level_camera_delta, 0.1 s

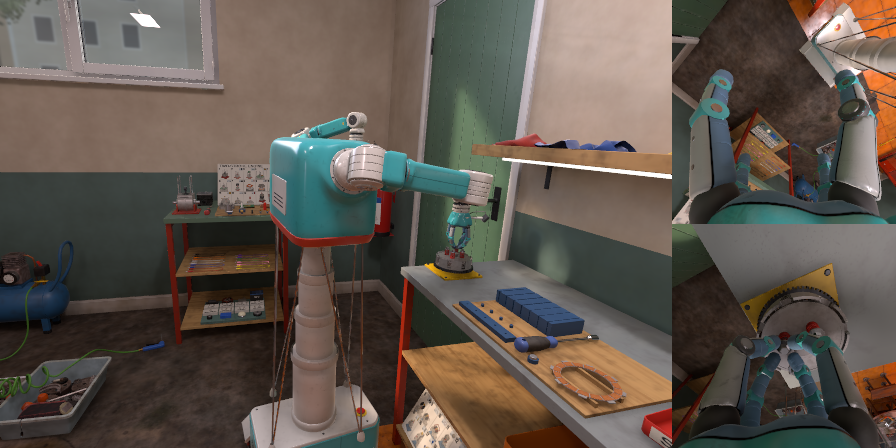R 459 384 1268, 0 100 0, -81 0 -59, 16, tips 0 -15 123, 15 0 123, 0 15 123, -15 0 123. L 89 152 1601, 0 100 0, 36 0 -93, 126, tips 0 73 123, 73 0 123, 0 -73 123, -73 0 123. Base. Camera 482, 1 24 97, 100 -3 0

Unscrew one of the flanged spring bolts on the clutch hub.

R500500501500554500501t500500500i500500500m500500500r500500500 L500500500 B500500500
